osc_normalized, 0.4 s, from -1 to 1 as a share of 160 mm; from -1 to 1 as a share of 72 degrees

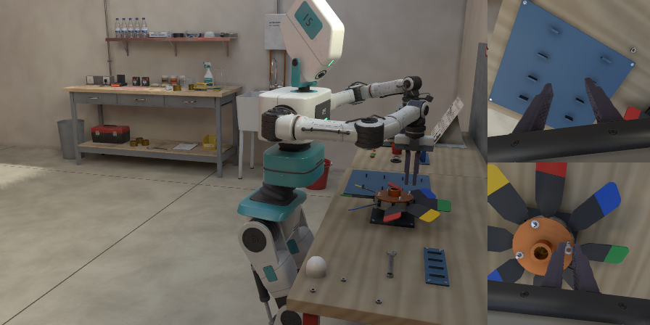R 467 23 134, 0 0 -100, 99 10 0, 14. L 409 400 184, 0 0 -100, 68 -74 0, 58. Base. Camera 615 -1723 651, -40 88 -26, 91 42 -1

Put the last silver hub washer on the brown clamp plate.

[-0.005, -0.005, -0.123, 0.000, 0.000, 0.000, 1.00, 0.000, 0.000, 0.000, 0.000, 0.000, 0.000, 0.09, 0.000, 0.000, 0.000]
